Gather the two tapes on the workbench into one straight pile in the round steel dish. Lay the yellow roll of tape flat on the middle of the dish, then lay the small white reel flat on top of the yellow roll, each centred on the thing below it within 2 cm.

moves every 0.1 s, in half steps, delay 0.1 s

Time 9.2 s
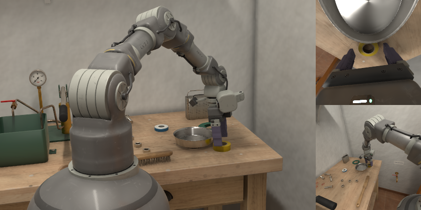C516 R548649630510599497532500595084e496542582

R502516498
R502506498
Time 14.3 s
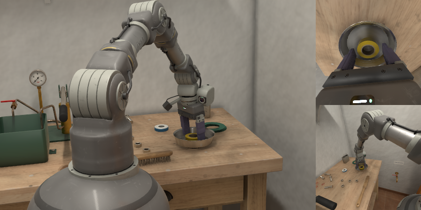C516 R525644644510599508442499581077e488532581

R463440547511464493500
R448460563513460493500
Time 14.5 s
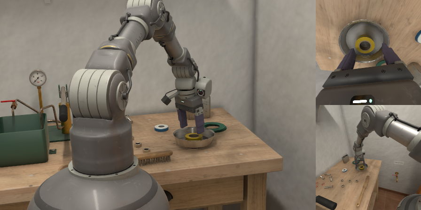C516 R522638647511599513434498575077e487528579

R436480576513460493500
R432490580513460491500
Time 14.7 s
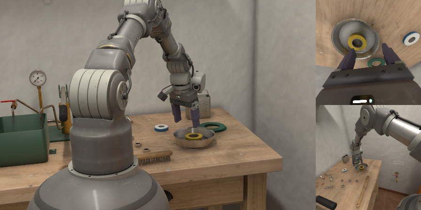C516 R517636653511598518425497566077e485528580

R430496582513460491500
R432498582513458491500
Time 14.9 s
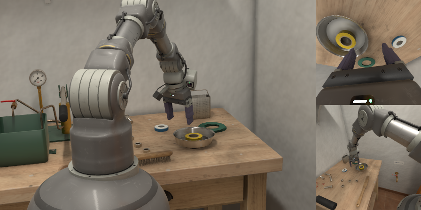C516 R511636661512597522417497556077e482530582

R432502584513458491500
R434506582513460491500
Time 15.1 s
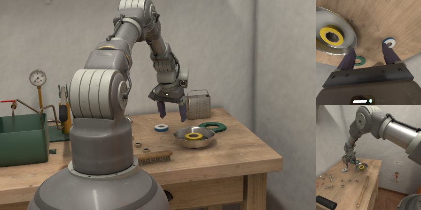C516 R505636668511596527411497545077e480533583

R440518581513460491500
R449530575513462493500
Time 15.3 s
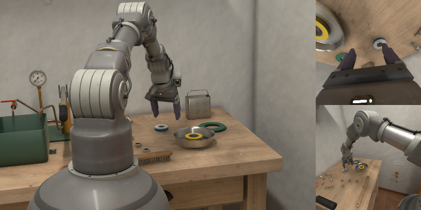C516 R499637675510594532406499534077e479537585

R468538559511468495500
R482536540508478497500
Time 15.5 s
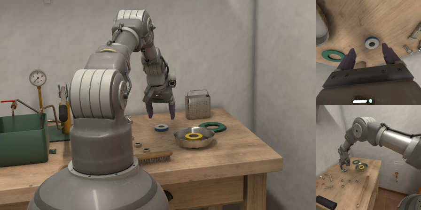C516 R495640681508593535403500523077e478543587

R494522520506488497500
R499510506504494498500
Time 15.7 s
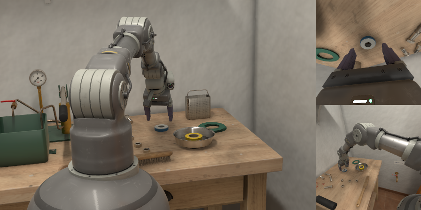C516 R495643683507593537402500519077e479547588

hold
R502500500
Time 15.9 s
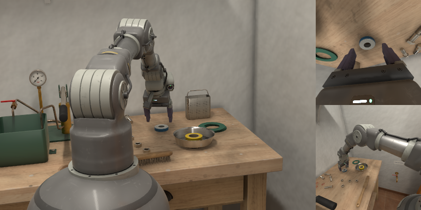C516 R495643683507592538402500518077e479547588

hold
R500500500
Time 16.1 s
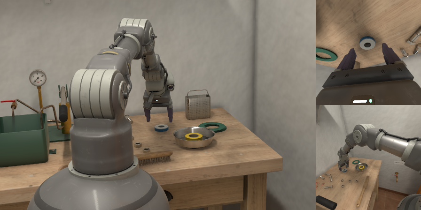C516 R495643683507592538402500518077e479547588

R502506502
R505520507
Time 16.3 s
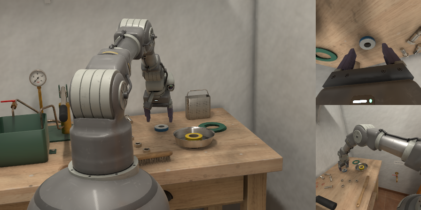C516 R495643684507592538402500518077e479547588

R507534513
R506542517
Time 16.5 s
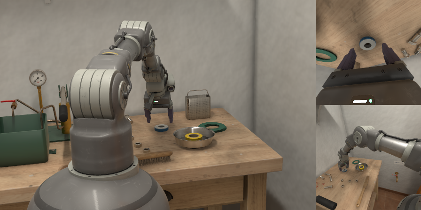C516 R495646685507592538402500518077e480551589

R506540517
R505530513
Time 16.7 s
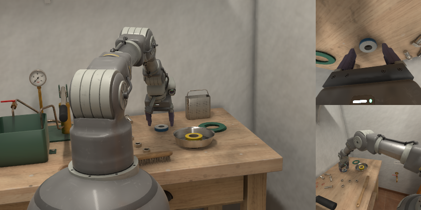C516 R496650686507592538402500518077e480556590

R503518508502500500469
hold
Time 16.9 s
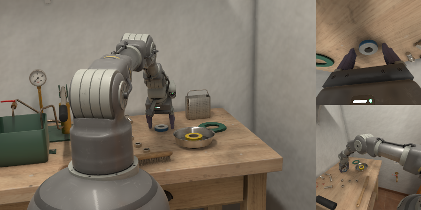C516 R496651687507592538402500518077e480559590

hold
R498500500500500500500
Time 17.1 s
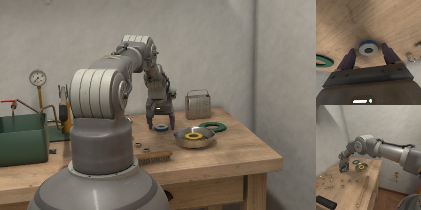C516 R496652687507592539402500518072e480559590

hold
hold
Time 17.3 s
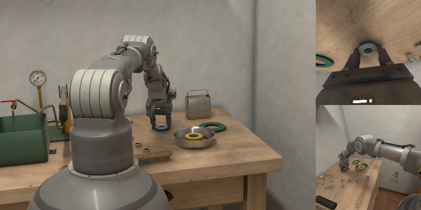C516 R496652687507592539402500518051e480559590

R500500500
R500500500500500500494
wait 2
R500480498500502500500
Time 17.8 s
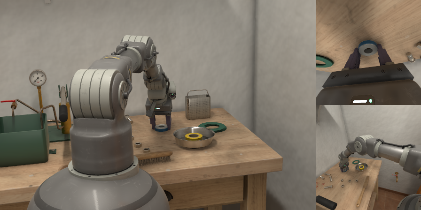C516 R496652687507592539402500518051e480559590

R502456496500504500500
R509430487500508500500
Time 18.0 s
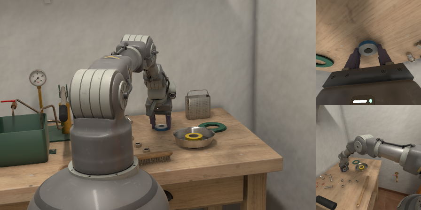C516 R496649687507592539402500519051e480557590

R519420472500510500500
R535426447498512500500
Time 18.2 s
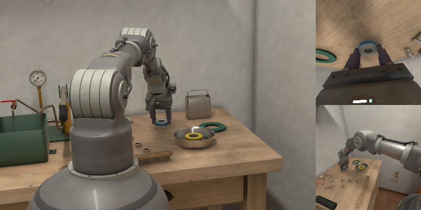C516 R498643685508592539402500522051e480549589

R549440424498512500500
R561460403498514500500
